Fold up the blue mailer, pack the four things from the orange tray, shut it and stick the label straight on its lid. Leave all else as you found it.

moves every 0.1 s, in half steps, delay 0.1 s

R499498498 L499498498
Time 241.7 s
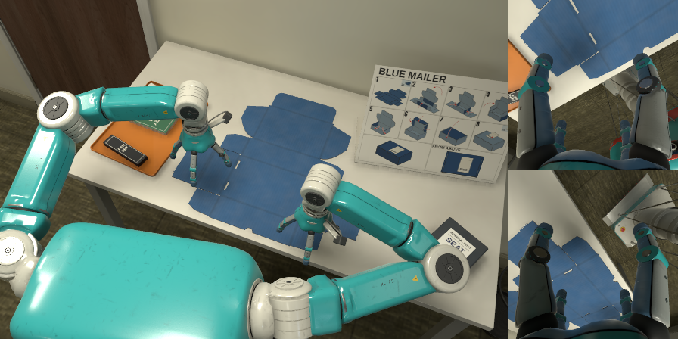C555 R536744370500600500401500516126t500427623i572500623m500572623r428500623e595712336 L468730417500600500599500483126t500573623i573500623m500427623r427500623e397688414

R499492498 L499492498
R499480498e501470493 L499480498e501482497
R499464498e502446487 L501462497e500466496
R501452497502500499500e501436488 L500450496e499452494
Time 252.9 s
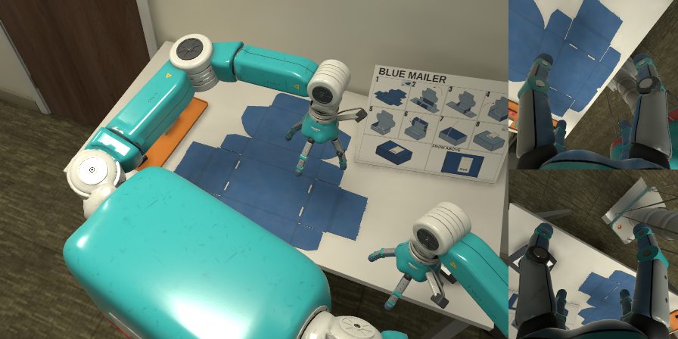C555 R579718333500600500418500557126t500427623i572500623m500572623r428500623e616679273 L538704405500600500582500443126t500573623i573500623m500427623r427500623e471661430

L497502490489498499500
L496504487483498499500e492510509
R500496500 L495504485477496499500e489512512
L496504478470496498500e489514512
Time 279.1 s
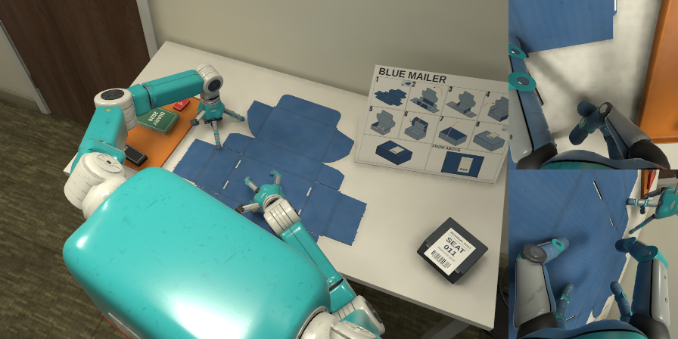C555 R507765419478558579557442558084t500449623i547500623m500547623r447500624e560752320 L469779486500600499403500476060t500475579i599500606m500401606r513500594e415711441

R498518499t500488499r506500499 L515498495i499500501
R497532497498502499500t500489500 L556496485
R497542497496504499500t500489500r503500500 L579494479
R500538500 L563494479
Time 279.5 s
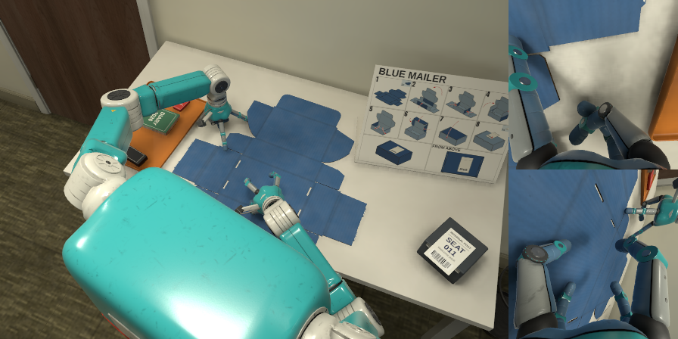C555 R506766418478558578558444558076t500457623i547500623m500547623r455500623e560752319 L480778483500600500403500476059t500475580i598500607m500402607r513500594e422711441

Rt500484500 L535494483m500501501
L525494484i500500499m500501500
Rt500482500r497500501 L523492487m500500499
Rr496500501 L517494493i501500499m500499499
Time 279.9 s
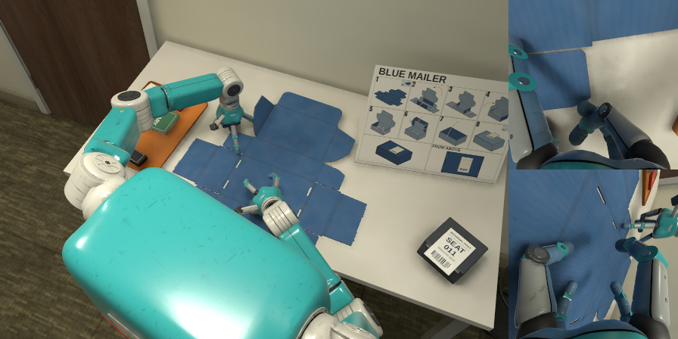C555 R506766418478558578558444559075t500458622i547500623m500547623r456500623e559752319 L484777480500600500403499475053t500475580i596500608m500409612r513500593e425712441

Rt500481500 Lm500498498
Rr495500501 Lm500494495
Rt500480500r494500501 Lm500492493
L508498498502504499500m500490492
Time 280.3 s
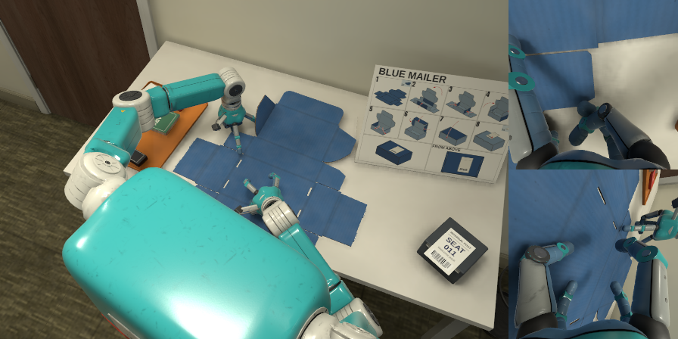C555 R506766418478558578558443558075t500458622i547500623m500547623r456500623e559752319 L485777480500600500403500475052t500475579i599500606m500409612r513500594e426712441

Rt500479499r493500501 L515496495502506499500
L523492493m500491492
Rt500478499r492500501 L524488489499506498500m500492493
L517480487499512498500m500495495
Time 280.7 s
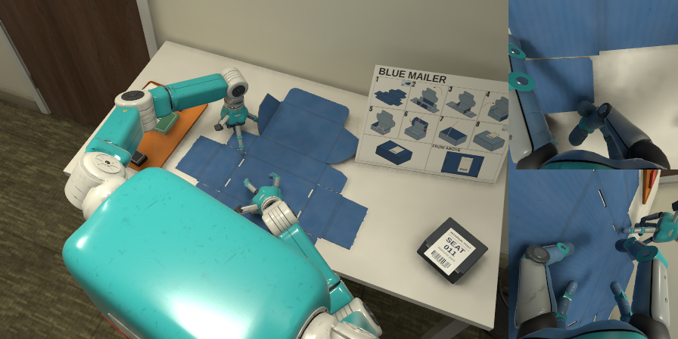C555 R506766418479558579558443558075t500458622i547500623m500547623r456500623e559753319 L488775479500600500403500476058t500475579i598500606m500404608r513500593e428711441

Rt500477499r491500501 L503464482500522494500m500499499
Rr490500501 L492454479501532489500m500497497
Rt500476499 L487456483500538485500m500495495
Rr489500501 L486464487499540484500m500494494
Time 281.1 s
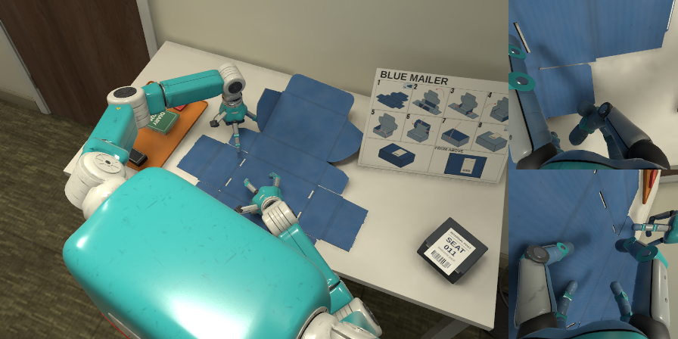C555 R506766418479558578558443558075t500458622i547500623m500547623r456500623e559753319 L485767476506600500400506495054t500475579i598500606m500408612r513500593e420709442

Rt500475499 L487474485499542484500m500494494
Rr488500501 L486484479499542484500m500494494
Rr487500501 L482494476497540484500e455494495
Rt500474499 L479500471498540486500m500494494
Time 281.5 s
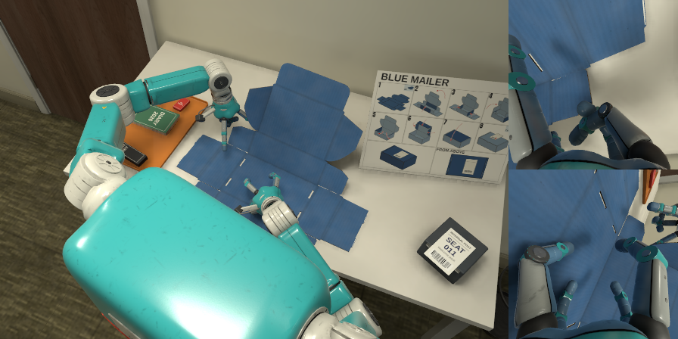C555 R506766418479558579558443558075t500458622i547500623m500547623r456500623e559753319 L482765473517598496404518521054t500475579i598500606m500407612r513500593e411707441

Rr486500501 L474510462498540492500m500494494
Rt500473499 L469520453499536496500m500494494
Rr485500500 L467528445499526498500m500494494
L467530443m500494494
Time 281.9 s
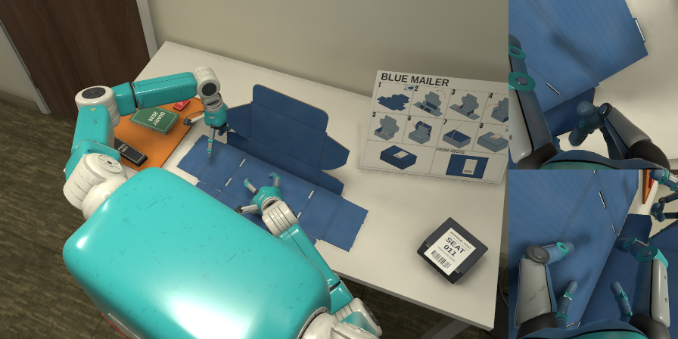C555 R506766418479558579558443558076t500457623i547500623m500547623r456500624e559753319 L477768464519598492410521539058t500475580i598500606m500404608r514500593e402708439

Rt500473498r484500499 L470532448500508500500
Rr483500500 L480528460r504500489
Rt500472498 L489516478
Rr482500499
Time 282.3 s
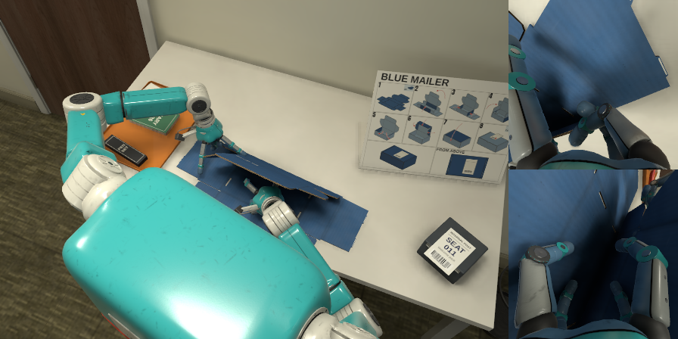C555 R506766418479558579558443558075t500457623i547500623m500546623r456500624e559753319 L473773456520598492411522540061t500475579i598500606m500401605r514500593e396710436

hold
Rm500501501r481500499
Rt500471497
Rm500502500r480500498
Rr479500498
hold
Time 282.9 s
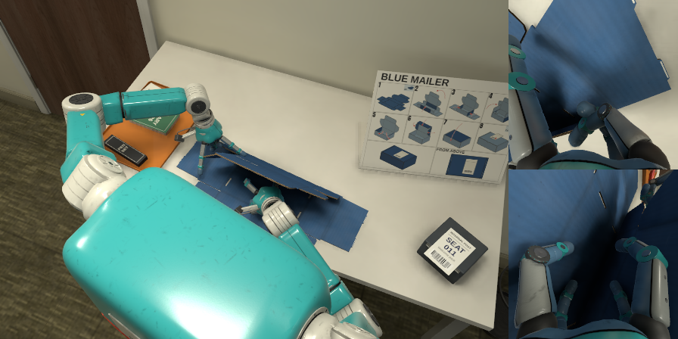C555 R506766418479558579558443558075t500457622i547500623m500546623r456500623e559753319 L473773456520598491411522540061t500475579i598500606m500400605r513500593e396710436

Rr478500498
Rt500470497 Lr504500489
Rr477500498
Rm500503500
hold
Rr476500497
Rr475500497
Rt500469496 L502498508
Rr474500496 L516484539
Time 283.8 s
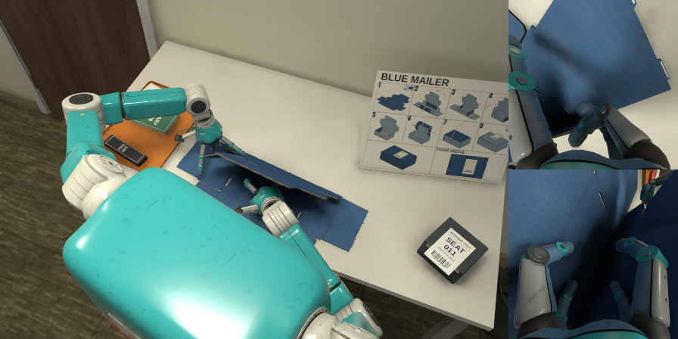C555 R506766418479558579558443558076t500457622i547500623m500547623r455500623e559753319 L473772457520598491411522540061t500474579i598500606m500400605r514500592e396710436

L529480571
Rm500500499 L534496586
Rm500499500r476500497 L520514582
L489520574m500499499
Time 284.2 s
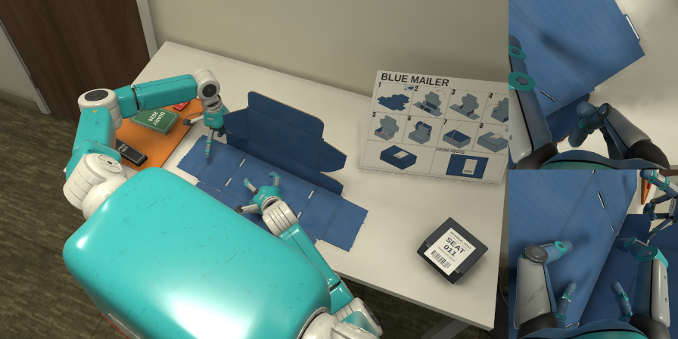C555 R506766418478558579558443558079t500455622i547500623m500548623r453500622e559752319 L479772473519598491412521542060t500474578i598500606m500401605r513500592e408710440

Rm500499500 L459516566
Rt500472497 L433510555m500499499
L419504549m500501500
L414502546m500501500r504500489
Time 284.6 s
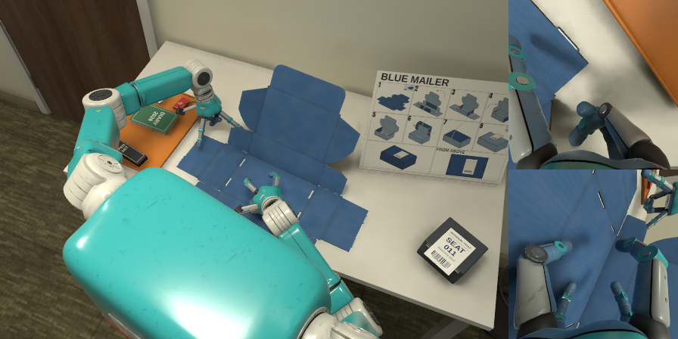C555 R506766418479558579558442558078t500455622i547500623m500547623r453500622e559752319 L466774485519598491412521542061t500474578i598500606m500400605r513500592e406709440

L428502538m500501501
L460502520
Rt500473497
Rt500473498r476500498 L501500502
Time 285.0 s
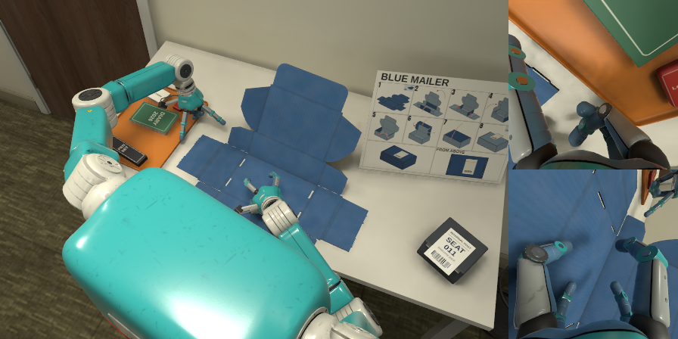C555 R506766418479558579558442558078t500455622i547500623m500547623r453500622e559752319 L456774490519598491412521542060t500474578i598500606m500401606r514500592e403708439

hold
R504524499496502499500 L503492489500496500500t500517527i468500517m500533517r484500518
R505498503492504502500 L505472453499490498500t500547544i462500517m500538517r460500531
R507478504487506506500t500475497 L505454424499484496500t500551542e430470483
R508476506484508509500t500483497 L504446409496480495500i480500504m500520504
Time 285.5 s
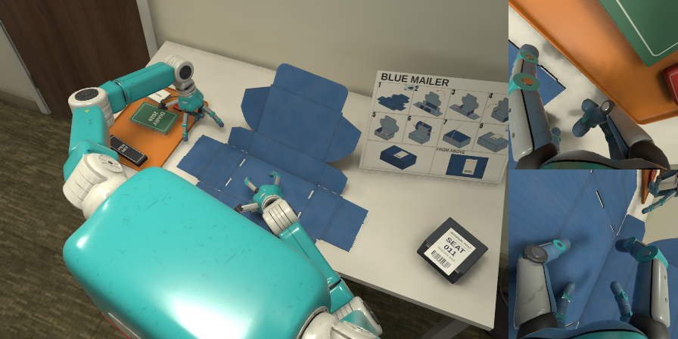C555 R507764419479560577560445559092t500442623i547500623m500547623r443500623e559751321 L457771483520598492410522538052t500495608i571500622m500430622r492500616e394705437

R511478509483510513500t500502500r492500498 L512446407496478493500t500520507i486500501m500514501
R512484513482512516500t500518503r514500502 L523454410497476490500t500510502i488500500m500513500
R512490513480512516500t500520502r521500502e495486526 L535464413499474488500t500524500i489500500m500511500
R512496513478512517500t500515501r519500501 L550478421499472484500t500515500i489500500m500512500
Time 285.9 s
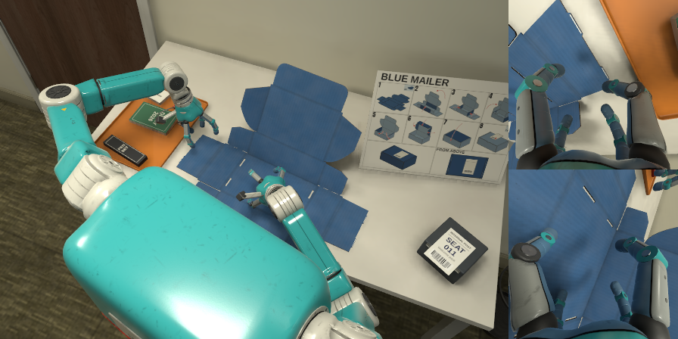C555 R509761421478568570569460561091t500442623i547500623m500547623r437500622e557749326 L461761464527596495406527522067t500528623i553500623m500448623r474500623e383700433

R512498513478512517500t500508500r511500500 L559488431500470479500t500501499i488500500m500512500
R512498513478512517500r505500500 L563496438500470479500t500488500i488500500m500512500
R512496511478512517500 L564500441500470479500t500488500i488500500m500512500
R512498511478512517500 L564500441502470479500t500495500i488500500m500512500
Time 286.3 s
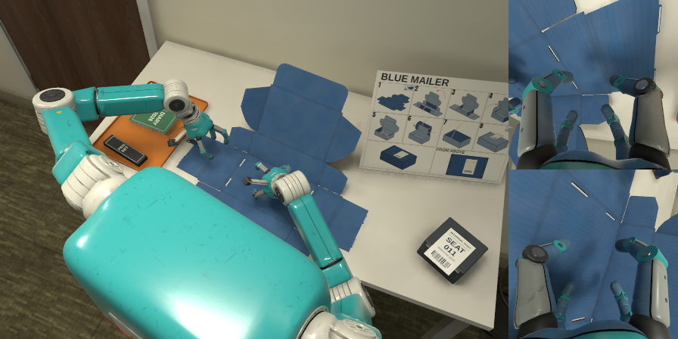C555 R512761424474576559578480560080t500453623i547500623m500547623r452500623e555746332 L475759450540591503408540502059t500533623i540500623m500461623r474500623e384705431

R514498511480512516500 L564500441502470479500t500498500i491500500
R512498511480512516500 L564500441502470479500t500492498i491500498m500509498r510500497
R512498513478510517500 L563502440500470479500t500498500i498500500m500502500r499500500
R512498513478510517500 L564502433502470479500t500496498i493500498m500507498r505500498
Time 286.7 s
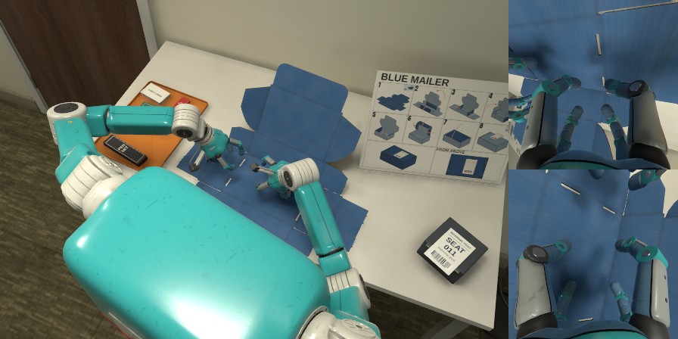C555 R515761427468582547584502554080t500453623i547500623m500547623r453500623e554742337 L491759436553583517419556481040t500525622i528500622m500472622r478500622e390719429

R514498511479512514500 L558504427503472480500t500502501i498500501m500501501r495500501
R514498511479512514500 L543508414502478485500
R512498511478512517500 L526512405501486489500
R512500511478512517500 L508514400500492494500
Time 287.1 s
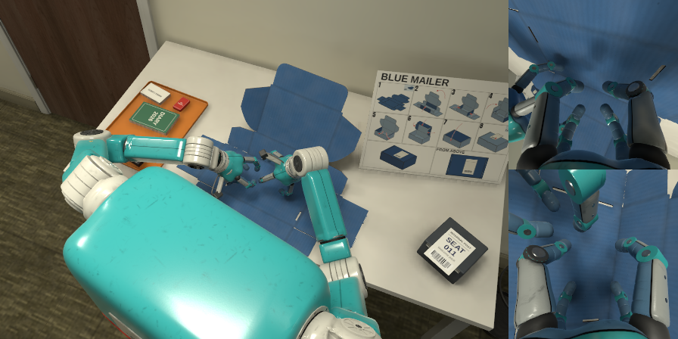C555 R518762429462585536587520545079t500454623i547500623m500547623r453500623e553738342 L501761418559576527430565469040t500527623i527500623m500474623r474500623e401737421

R510498512480512516500 L499516398
R512498511480512516500 L493518400
R511498509481510514500 L493516414
R506498505 L497506453
